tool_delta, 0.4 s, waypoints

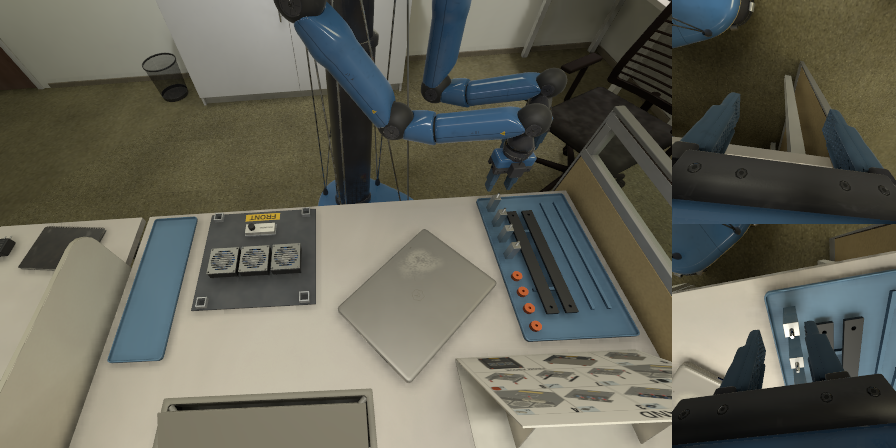R 423 737 621, 0 100 0, 100 0 5, 44. L 556 777 815, 2 100 -1, 100 -2 5, 90. Base. Camera 1598, -5 83 56, 100 6 0

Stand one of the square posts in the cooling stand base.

R501499498500500500500 L501497498499500500500 B510515495
